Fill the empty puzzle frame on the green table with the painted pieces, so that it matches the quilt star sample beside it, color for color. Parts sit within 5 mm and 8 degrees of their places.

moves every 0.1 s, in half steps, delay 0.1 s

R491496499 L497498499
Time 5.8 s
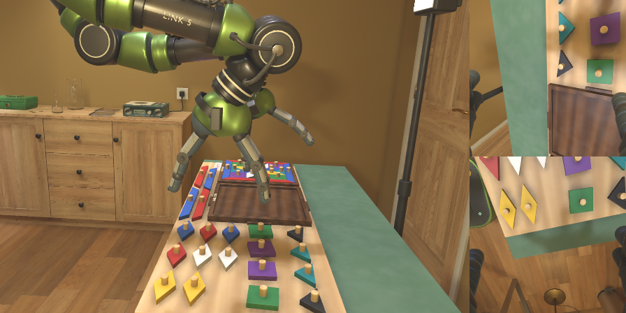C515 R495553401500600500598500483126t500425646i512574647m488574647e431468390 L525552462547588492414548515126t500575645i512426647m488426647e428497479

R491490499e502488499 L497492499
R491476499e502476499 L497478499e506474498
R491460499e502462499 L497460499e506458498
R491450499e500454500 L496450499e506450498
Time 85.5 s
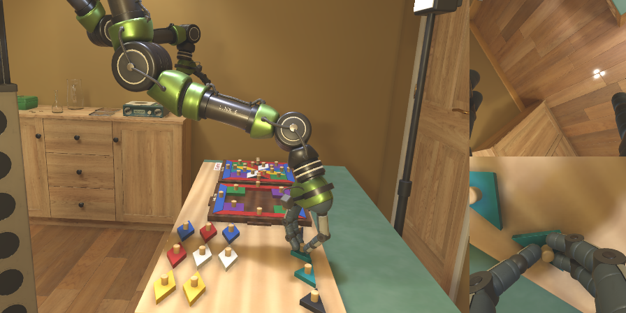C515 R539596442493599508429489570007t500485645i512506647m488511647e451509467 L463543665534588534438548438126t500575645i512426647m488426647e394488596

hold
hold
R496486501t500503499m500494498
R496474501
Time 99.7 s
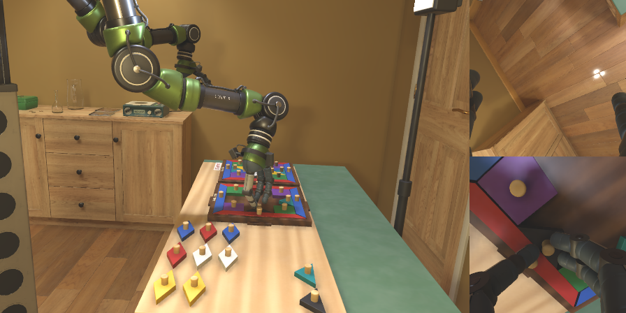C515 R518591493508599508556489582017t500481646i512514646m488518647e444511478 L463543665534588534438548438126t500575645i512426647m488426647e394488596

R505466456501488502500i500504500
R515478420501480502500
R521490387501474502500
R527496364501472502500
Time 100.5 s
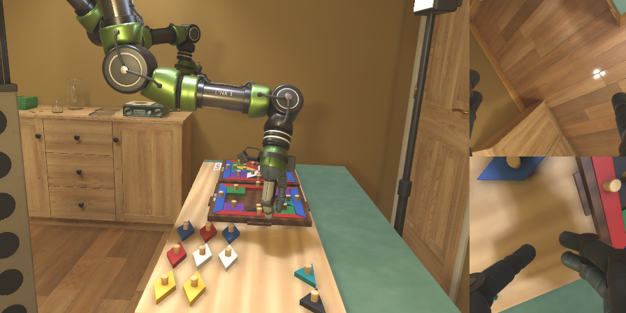C515 R525586459503599511533489594024t500479646i512520646m488520647e443511473 L463543665534588534438548438126t500575645i512426647m488426647e394488596

R529498357497470499500
R526498356497470499500
R528498355497470499500
R526500356497472499500
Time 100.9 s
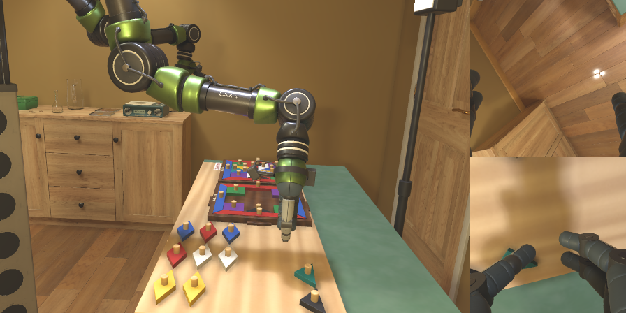C515 R530586433501599511515489598024t500479646i512520646m488520647e449510467 L463543665534588534438548438126t500575645i512426647m488426647e394488596

R527500359499472498500
R525506371499474498500
R521512387497476499500
R516518416497482499500
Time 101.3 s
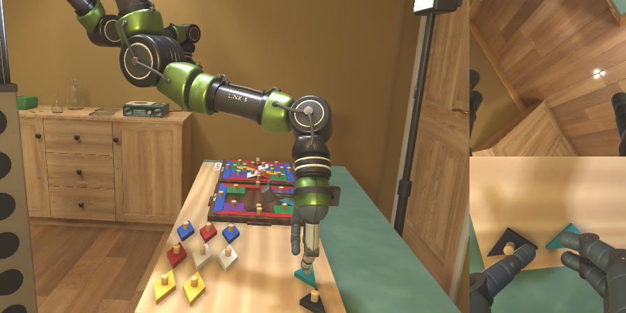C515 R534587409500599511498489599024t500479646i512520646m488520647e458506458 L463543665534588534438548438126t500575645i512426647m488426647e394488596

R509518443497488499500
R504512472
hold
R499500498
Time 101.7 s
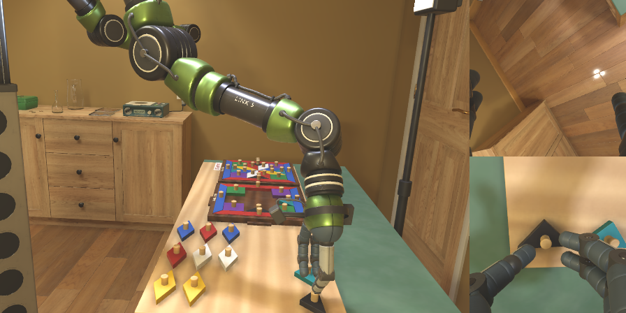C515 R536590399499599510491490599024t500479646i512520646m488520647e464502451 L463543665534588534438548438126t500575645i512426647m488426647e394488596

R497498499500500500500
hold
hold
R496516501t500505500i500496500m500495500
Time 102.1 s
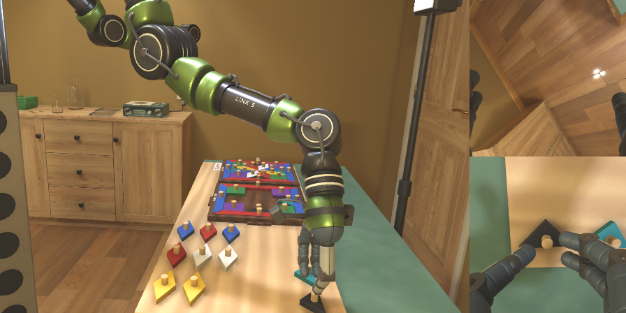C515 R536590399499599510491490599024t500479646i512520646m488520647e465502451 L463543665534588534438548438126t500575645i512426647m488426647e394488596

R494530502m500494500
R495536504t500505500i500496500
R496528501t500506500i500495500m500494500
Rt500505500m500494500
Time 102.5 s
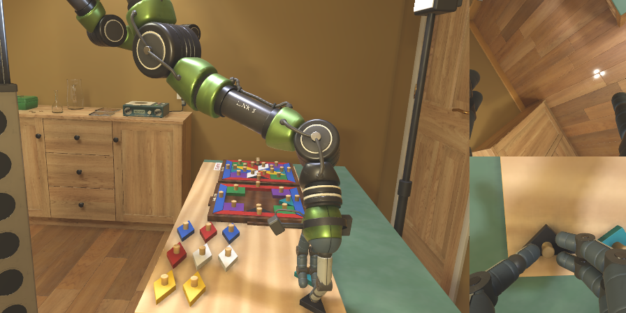C515 R536595399499599510491490599014t500484646i512516646m488515647e466501450 L463543665534588534438548438126t500575645i512426647m488426647e394488596

R496506501t500505500i500495500m500494500
Ri500495500m500497499
Rt500500499i500495500m500499499
R496498501502500499500t500500499i500495500
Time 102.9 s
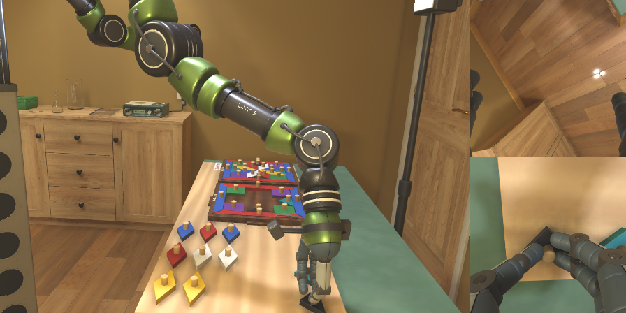C515 R536596399499599510491490599006t500488646i512511647m488512648e468500449 L463543665534588534438548438126t500575645i512426647m488426647e394488596

Ri500495500
R497498499t500501500i500500499m500498499
Rt500505499i500499499m500495499
Rt500506498i500499499m500495498
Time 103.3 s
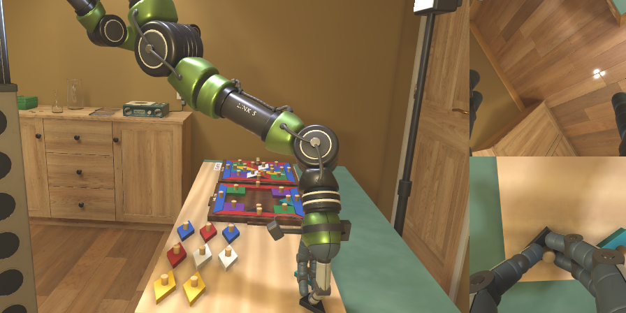C515 R536596399499599511491489599005t500487646i512507646m488512647e467500449 L463543665534588534438548438126t500575645i512426647m488426647e394488596

hold
Ri500498499m500494497
Rm500494498
hold
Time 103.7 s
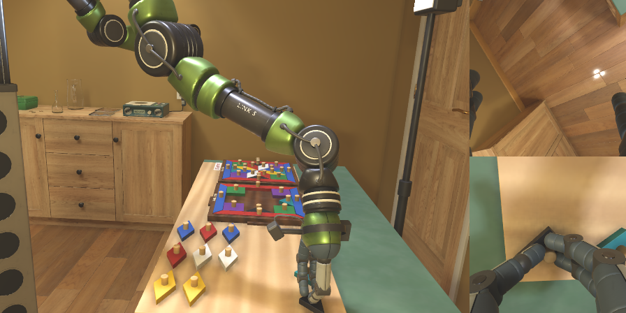C515 R536596399499599511491489599002t500489645i512505645m488512647e468500449 L463543665534588534438548438126t500575645i512426647m488426647e394488596

R498496501
hold
hold
R498498501
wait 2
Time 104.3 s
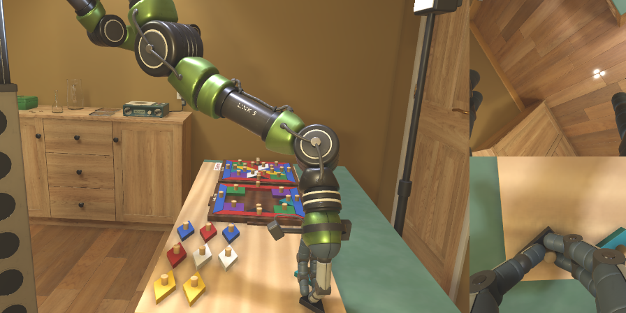C515 R536596399499599511491489599002t500489645i512505645m488512647e468500449 L463543665534588534438548438126t500575645i512426647m488426647e394488596

R498486501
R498472501
R496460501
R495454504500498500500
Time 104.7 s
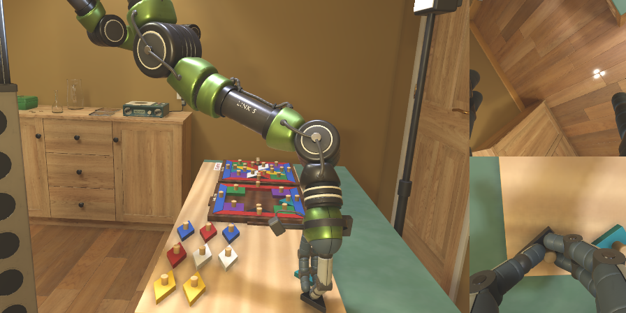C515 R536594399499599511491489599002t500489645i512505645m488512647e467501450 L463543665534588534438548438126t500575645i512426647m488426647e394488596

R494450521500492500500
R491454545500484500500
R488468588500470500500
R482484625500458500500
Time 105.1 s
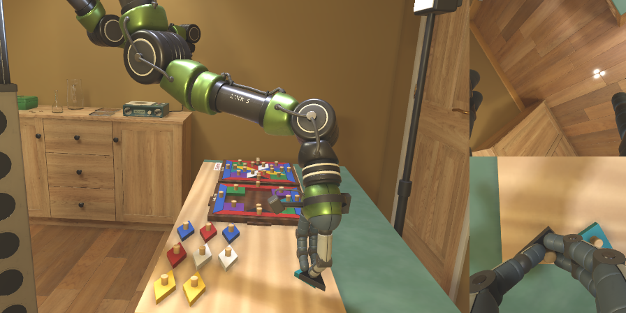C515 R536586404498599511485489598002t500489645i512505645m488512647e461504454 L463543665534588534438548438126t500575645i512426647m488426647e394488596

R479494649500450500500
R479498655500446500500
R480500657500446500500
R480500657502446499500
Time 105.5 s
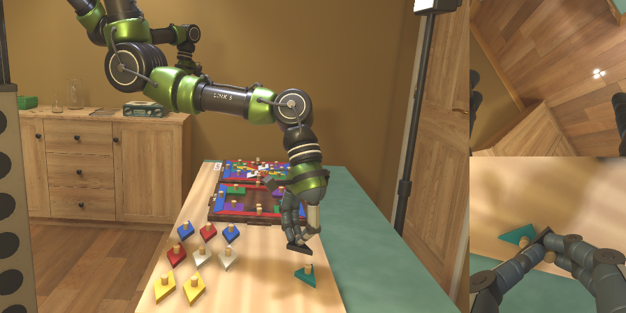C515 R533584430495600509455490589002t500489645i512505645m488512647e448510465 L463543665534588534438548438126t500575645i512426647m488426647e394488596

R480500657502446499500
R479500655502446499500
R480500657502446499500
R480498657502446499500
